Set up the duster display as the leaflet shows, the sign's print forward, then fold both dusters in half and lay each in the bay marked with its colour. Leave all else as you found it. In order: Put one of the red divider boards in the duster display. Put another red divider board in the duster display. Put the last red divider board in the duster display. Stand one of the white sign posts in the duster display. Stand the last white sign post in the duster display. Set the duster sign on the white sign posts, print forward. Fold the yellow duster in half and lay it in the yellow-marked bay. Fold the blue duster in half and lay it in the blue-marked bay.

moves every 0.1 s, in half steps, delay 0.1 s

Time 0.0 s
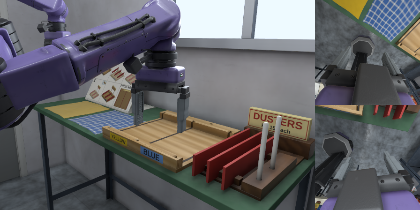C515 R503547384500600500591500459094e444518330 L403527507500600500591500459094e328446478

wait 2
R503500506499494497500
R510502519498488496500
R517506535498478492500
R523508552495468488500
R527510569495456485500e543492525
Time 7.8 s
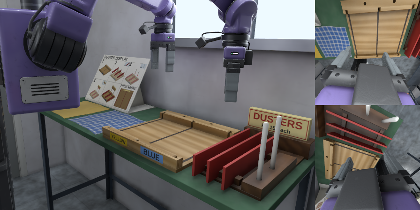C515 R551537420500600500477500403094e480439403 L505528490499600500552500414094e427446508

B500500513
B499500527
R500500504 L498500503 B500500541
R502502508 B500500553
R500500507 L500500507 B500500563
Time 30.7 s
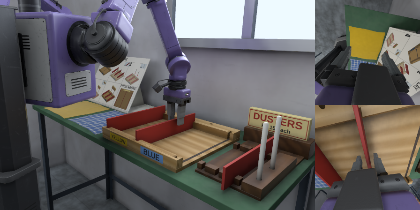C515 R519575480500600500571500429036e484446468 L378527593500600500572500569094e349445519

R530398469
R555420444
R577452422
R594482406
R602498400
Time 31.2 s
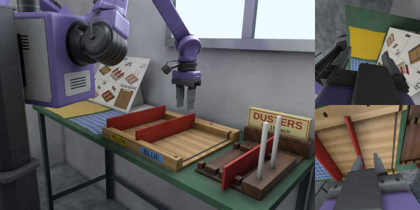C515 R528559470500600500571500429036e476439458 L377527593500600500572500569094e349445519

R603502398e583510469
R601502397e582514466
R601502397e580518465
R601504397e580522458
R602504395e579526456
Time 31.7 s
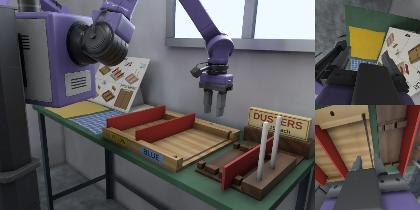C515 R549558450500600501571501429036e493440450 L378527593500600500572500569094e349445519

R602504395e575530454
R600504399e572534452
R595504405e567536453
R578504421e555532460
R559502437e540526470
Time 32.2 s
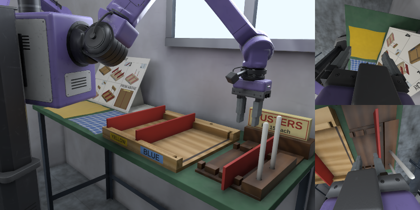C515 R570559429499600501571501429036e508446440 L378527593500600500572500569094e349445519

R536502461e523518484
hold
hold
hold
hold
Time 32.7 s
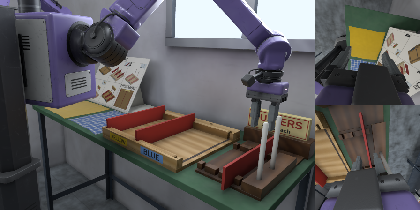C515 R576559423500600500571500429036e514450436 L378527593500600500572500569094e349445519

R501500498
hold
hold
R500524500
R500550500
R498576499
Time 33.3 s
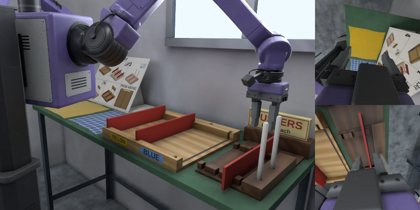C515 R576560422500600500571500429036e514450436 L378527593500600500572500569094e349445519

R500584500
R500578500
R500562500
R498538499
hold
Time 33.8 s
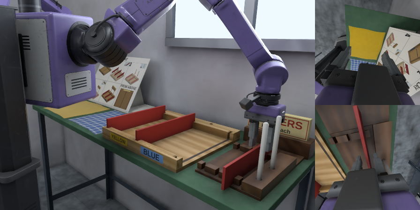C515 R576576422500600500571500429036e522458435 L378527593500600500572500569094e349445519

hold
R500500500
hold
hold
R500500500500500500464
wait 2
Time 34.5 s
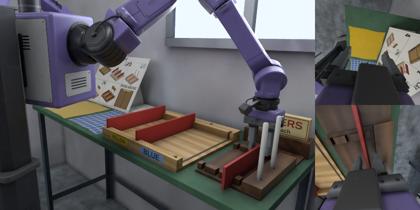C515 R576578422500600500571500429035e523459434 L378527593500600500572500569094e349445519

hold
hold
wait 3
R500472500
R496446502
R485418514
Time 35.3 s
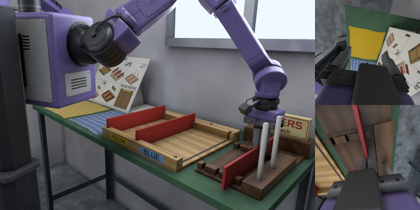C515 R576578422500600500571500429007e522459434 L378527593500600500572500569094e349445519

R467414529499500502500
R444436553
R426468573
R413494586498500503500e442468556
R408504590e443474559
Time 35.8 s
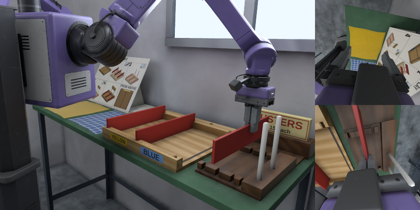C515 R568563430500600499571500429007e511448440 L378527593500600500572500569094e349445519

R409506589
R415508583
R436518562
R459526539
R480524518
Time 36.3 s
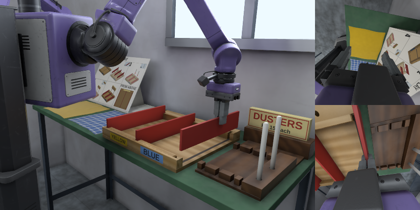C515 R551565448499600498571499429007e500444450 L378527593500600500572500569094e349445519

R493516508
hold
hold
hold
hold
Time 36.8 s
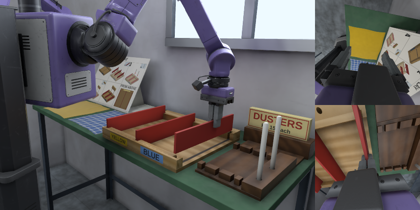C515 R548568450499600499571500429007e501445451 L378527593500600500572500569094e349445519

hold
R500500500499500502500
R498502499
R498506499497500501500
R498508499
